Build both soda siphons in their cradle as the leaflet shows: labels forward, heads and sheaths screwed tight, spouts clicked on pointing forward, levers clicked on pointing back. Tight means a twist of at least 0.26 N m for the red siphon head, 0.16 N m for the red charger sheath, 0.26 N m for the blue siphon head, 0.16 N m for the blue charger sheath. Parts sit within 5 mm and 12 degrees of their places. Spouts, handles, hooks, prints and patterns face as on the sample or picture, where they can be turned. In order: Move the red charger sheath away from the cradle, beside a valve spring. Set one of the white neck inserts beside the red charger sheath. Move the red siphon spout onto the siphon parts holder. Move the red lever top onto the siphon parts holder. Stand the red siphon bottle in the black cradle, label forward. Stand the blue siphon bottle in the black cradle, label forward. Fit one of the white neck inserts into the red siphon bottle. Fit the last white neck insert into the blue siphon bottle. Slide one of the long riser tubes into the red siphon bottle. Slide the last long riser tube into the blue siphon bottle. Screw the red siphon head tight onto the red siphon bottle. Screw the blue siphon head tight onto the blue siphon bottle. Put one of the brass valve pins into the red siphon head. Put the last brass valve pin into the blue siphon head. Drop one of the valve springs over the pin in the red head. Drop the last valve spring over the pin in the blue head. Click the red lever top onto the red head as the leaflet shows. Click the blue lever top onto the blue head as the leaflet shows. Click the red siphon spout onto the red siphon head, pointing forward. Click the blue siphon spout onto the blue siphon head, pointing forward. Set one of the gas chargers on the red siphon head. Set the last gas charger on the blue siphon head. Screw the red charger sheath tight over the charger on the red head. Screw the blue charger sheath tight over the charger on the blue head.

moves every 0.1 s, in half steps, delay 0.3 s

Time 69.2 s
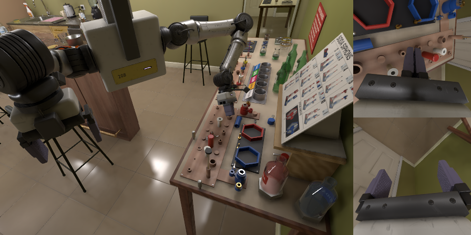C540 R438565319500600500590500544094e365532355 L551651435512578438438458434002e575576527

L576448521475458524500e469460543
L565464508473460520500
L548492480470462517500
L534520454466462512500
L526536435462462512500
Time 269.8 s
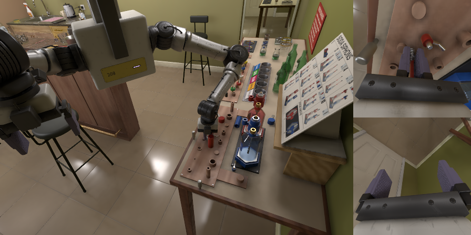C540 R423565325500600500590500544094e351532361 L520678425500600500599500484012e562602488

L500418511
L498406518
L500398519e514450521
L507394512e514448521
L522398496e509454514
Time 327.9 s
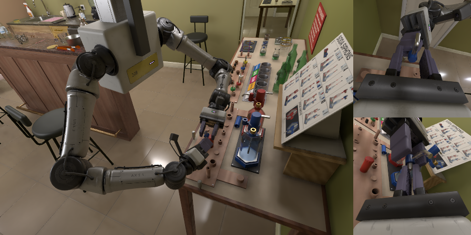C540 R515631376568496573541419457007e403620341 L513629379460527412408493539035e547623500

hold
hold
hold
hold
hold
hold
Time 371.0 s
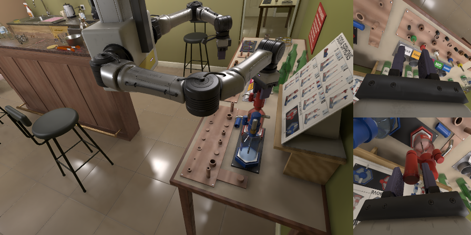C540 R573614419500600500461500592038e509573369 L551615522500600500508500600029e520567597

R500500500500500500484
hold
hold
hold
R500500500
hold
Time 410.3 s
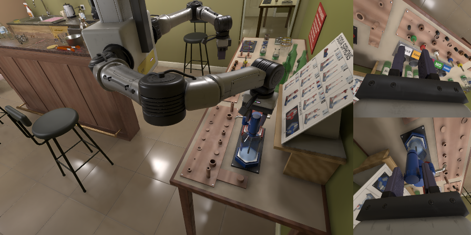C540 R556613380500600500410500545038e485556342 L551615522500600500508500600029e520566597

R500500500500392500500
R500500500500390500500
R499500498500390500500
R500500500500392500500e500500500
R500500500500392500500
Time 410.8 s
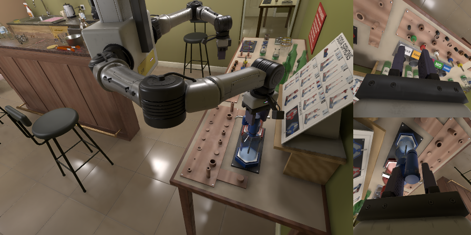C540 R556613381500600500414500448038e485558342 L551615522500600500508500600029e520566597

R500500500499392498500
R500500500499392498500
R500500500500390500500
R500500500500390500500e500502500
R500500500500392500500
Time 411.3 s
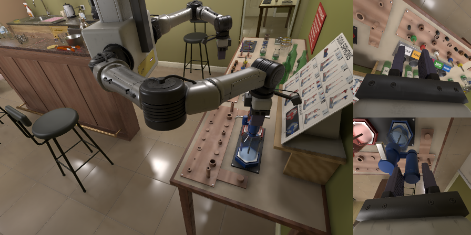C540 R556613380500600500490500401038e485559341 L551615522500600500508500600029e520566597

R500500500500392500500
R500500500500390500500
R500500500500390500500
R500500500500392500500e500498500
R500502500500390500500
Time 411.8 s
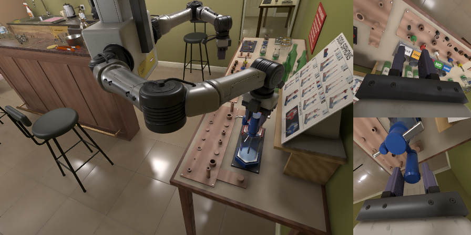C540 R556613380500600500580500440038e485560341 L551615522500600500508500600029e520566597

R501500502500390500500
R500500500500392500500
R500500500500392500500
R500500500500390500500e500502500
R500500500500392500500
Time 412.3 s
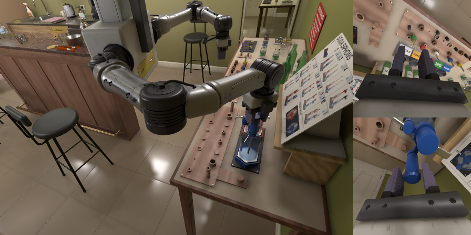C540 R556613381500600500588500547038e485562341 L551615522500600500508500600029e520566597

R500500500500392500500
R500500500500394500500
R500500500499412498500e500498500
R502500499499438498500
R500500500500466500500
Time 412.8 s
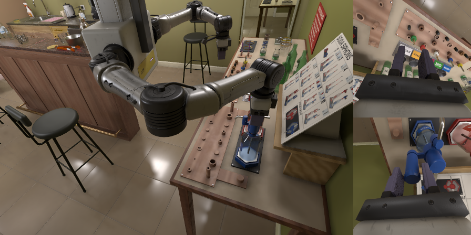C540 R556613380500600500516500599038e485563341 L551615522500600500508500600029e520566597

R500500500
hold
R500500500500502500484
hold
R500500500500500500500
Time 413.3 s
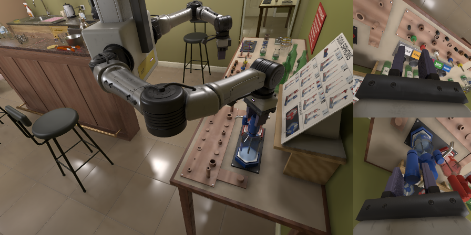C540 R556613380500600500467500594038e485563341 L551615522500600500508500600029e520566597

hold
hold
hold
hold
hold
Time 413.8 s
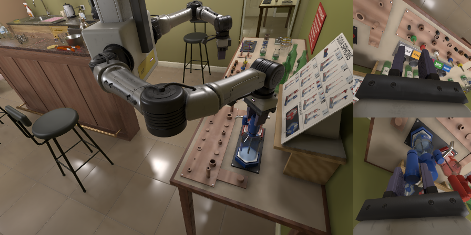C540 R556613380500600500467500595029e485563341 L551615522500600500508500600029e520566597

R500500500500524500500
R500500500500550500500
R500500500500576500500
R500500500500598500500
R500500500500606500500e497492499
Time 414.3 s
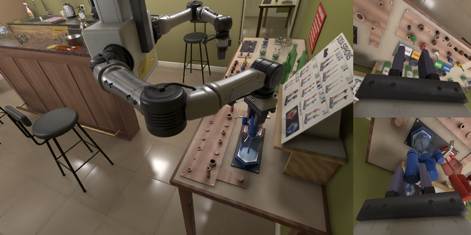C540 R556613380500600500474500597028e485563341 L551615522500600500508500600029e520566597

R500500500500608500500
R500500500500610500500
R500500500500608500500
R500500500500608500500e501492502
R500500500502610499500
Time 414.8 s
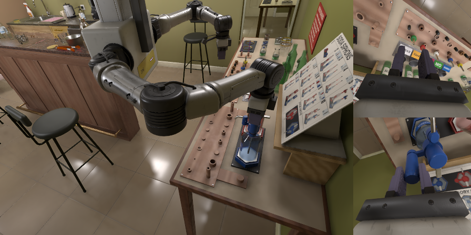C540 R556613381500600500558500581028e485562341 L551615522500600500508500600029e520566597

R500500500502610499500
R500500500500608500500
R500500500500610500500
R500500500502610499500e497492499
R500500500502610499500
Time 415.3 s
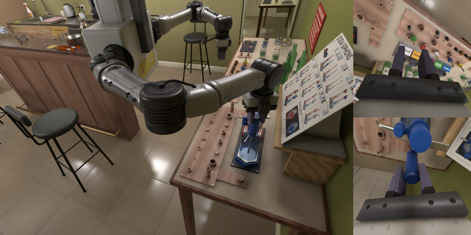C540 R556613380500600500600500493028e485561341 L551615522500600500508500600029e520566597

R500500500500608500500
R500500500500608500500
R500500500500610500500e498490501
R500500500500610500500
R500500500500608500500
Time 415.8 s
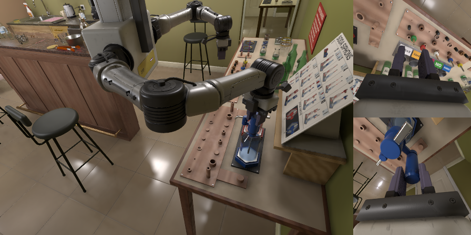C540 R556613380500600500545500411028e485560341 L551615522500600500508500600029e520566597

R500500500500608500500
R500500500500610500500
R500500500500610500500
R500500500500608500500e498488501
R500500500500608500500
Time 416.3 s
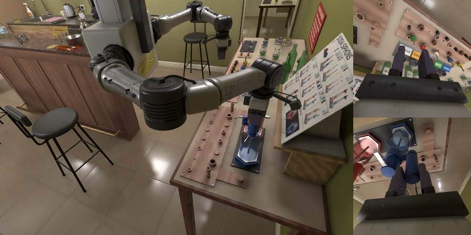C540 R556613380500600500439500421028e485558342 L551615522500600500508500600029e520566597

R500500500500610500500
R500500500500610500500
R500500500500606500500
R500500500500586500500
R500500500500562500510e501490502
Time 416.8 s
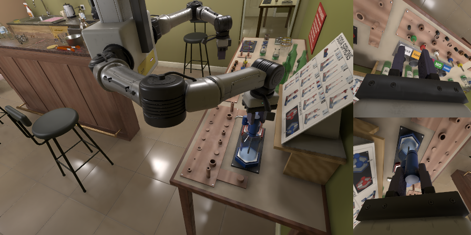C540 R556613380500600500400500501028e485556342 L551615522500600500508500600029e520566597

R500500500500534500500
hold
hold
R500500500500496500500
R500500500500476500500
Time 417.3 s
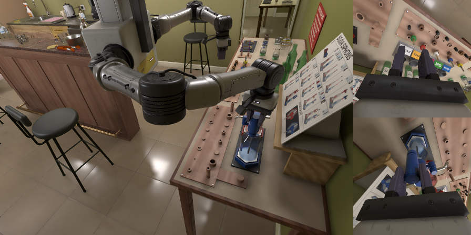C540 R556613380500600500424500565033e485555342 L551615522500600500508500600029e520566597

R500500500500452500500
R500500500500424500500
R500500500500402500500
R499500498500394500500
R500500500500392500500e500502500
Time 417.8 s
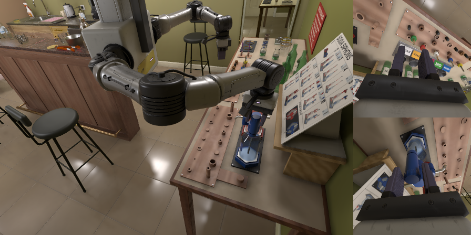C540 R556613381500600500410500544038e485556342 L551615522500600500508500600029e520566597

R500500500499392498500
R500500500499390498500
R499502498500390500500
R500500500500392500500
R500500500500392500500e500500500
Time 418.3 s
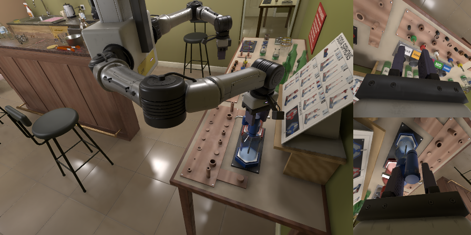C540 R556613380501600500415501448038e485558341 L551615522500600500508500600029e520566597

R500500500500392500500
R500500500500392500500
R500500500500390500500
R500500500500390500500
R500500500499390498500e500500500
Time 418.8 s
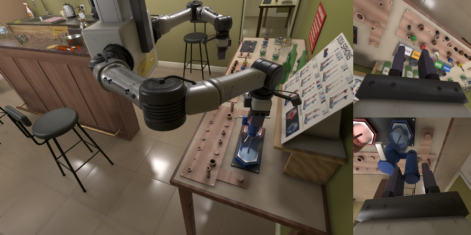C540 R556613380500600500500500400038e485559341 L551615522500600500508500600029e520566597

R500500500499392498500
R500498500500392500500
R500500500500390500500
R500500500500390500500
R500500500500392500500e500500500
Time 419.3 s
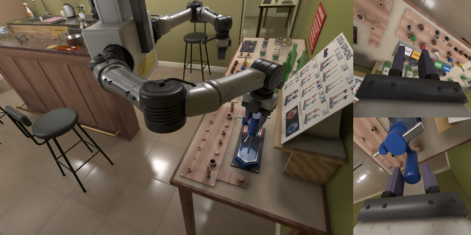C540 R556613380501600500586500449038e485560341 L551615522500600500508500600029e520566597

R500500500500392500500
R501500502500390500500
R500502500500390500500
R500500500500390500500
R500500500500392500500e500500500
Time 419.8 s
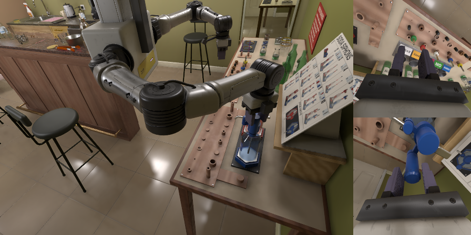C540 R556613380500600500588500547038e485562341 L551615522500600500508500600029e520566597

R500500500500392500500
R500500500499394498500
R500500500499414498500
R500500500500438500500
R500500500500466500500
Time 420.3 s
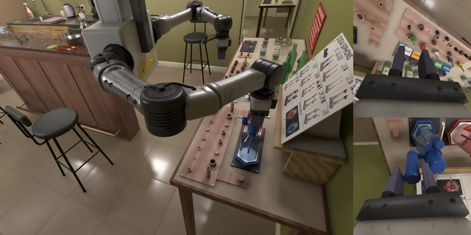C540 R556613380500600501515499599038e485562341 L551615522500600500508500600029e520566597

hold
hold
R500500500500500500484
hold
hold
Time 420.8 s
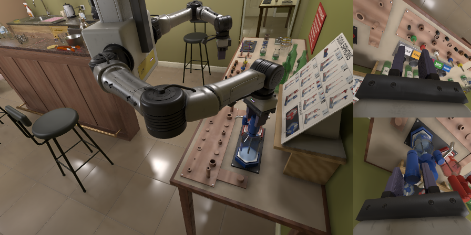C540 R556614380500600501467500594038e484563341 L551615522500600500508500600029e520566597

hold
hold
hold
hold
hold
hold
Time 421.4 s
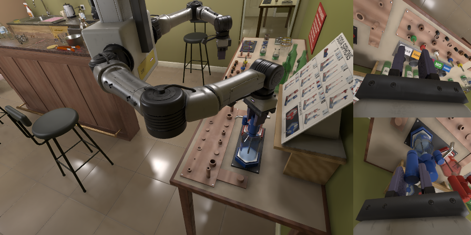C540 R556614380501600500467500594028e484563341 L551615522500600500508500600029e520566597

hold
hold
R500500500500524500500
R500500500500550500500e503492503
R500500500501576502500
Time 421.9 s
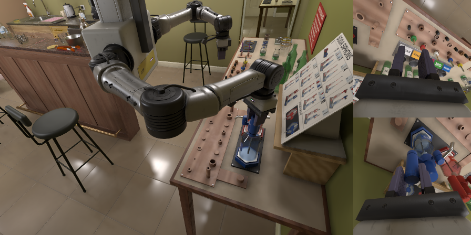C540 R556614380501600500467500594028e484563341 L551615522500600500508500600029e520566597

R500500500501598502500
R500500500500608500500
R500500500500608500500
R500500500501608502500e500494500
R500500500501610502500
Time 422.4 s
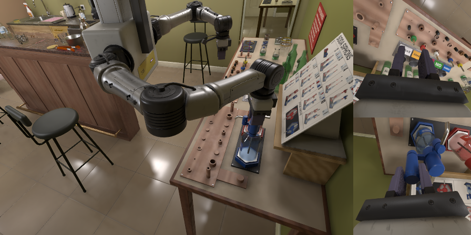C540 R556614380500600500521500598028e485563341 L551615522500600500508500600029e520567597

R500500500500610500500
R499500498500608500500e501492502
R499500498502608499500
R500500500500610500500
R500500500500610500500
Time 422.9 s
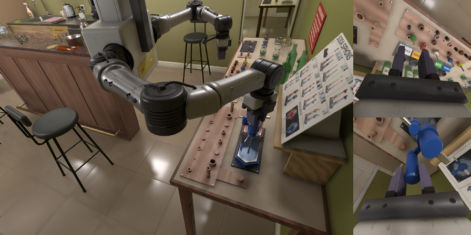C540 R556614381500600500594500533028e485562341 L551615522500600500508500600029e520566597

R500500500500608500500
R499500498502610499500e500494500
R500500500502610499500
R500500500500608500500
R500500500500608500500
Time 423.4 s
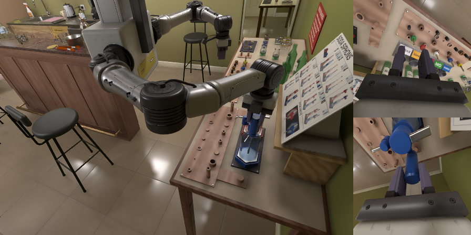C540 R556614380500600500570500429028e485560341 L551615522500600500508500600029e520566597

R500500500500608500500e501490502
R500500500500610500500
R500500500500610500500
R500500500500610500500
R500500500500610500500
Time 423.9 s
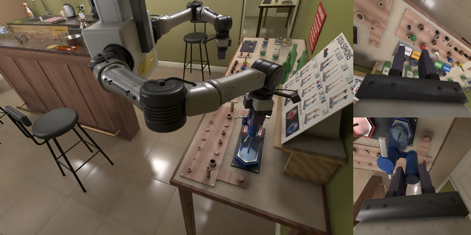C540 R556614380500600500476500403028e485558342 L551615522500600500508500600029e520566597

R500500500500608500500e501490502
R500500500500608500500
R500500500500610500500
R500500500500610500500
R500502500500606500500
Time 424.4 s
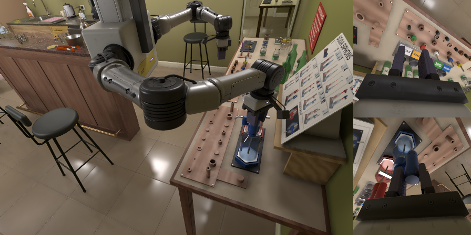C540 R556614380500600500408500461028e485558342 L551615522500600500508500600029e520566597

R500502500500586500500
R500500500500562500510e501490502
R500500500500534500500
R500500500500512500500
hold
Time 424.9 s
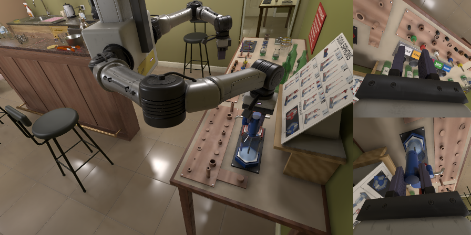C540 R556614380500600501418500557028e485556342 L551615522500600500508500600029e520566597

hold
hold
R500500500500496500500
R500500500500476500500
R500500500500452500500
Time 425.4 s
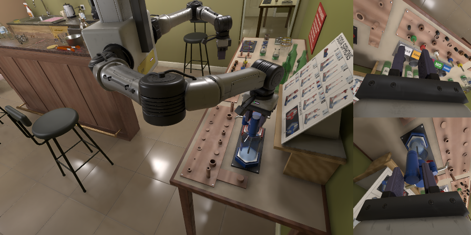C540 R556614380500600501424500565038e485555342 L551615522500600500508500600029e520566597

R500498500500424500500
R500500500500402500500
R500500500500394500500
R500500500499392498500e500500500
R500500500499390498500
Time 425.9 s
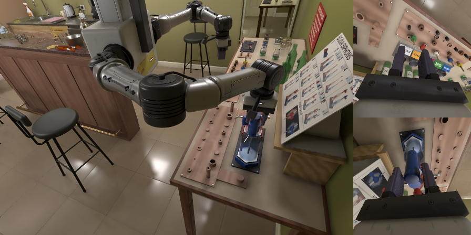C540 R556614380500600501401500517038e485557342 L551615522500600500508500600029e520566597

R500500500500390500500
R500500500500392500500
R500500500500392500500
R500500500500390500500
R500502500499392498500e503502501
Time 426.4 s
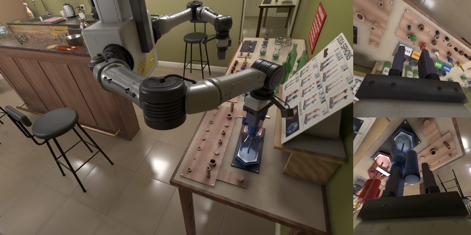C540 R556614380500600500435500424038e485558341 L551615522500600500508500600029e520566597

R500500500499392498500
R500498500500390500500
R500500500500390500500
R502500499500392500500
R500500500500392500500e500500500
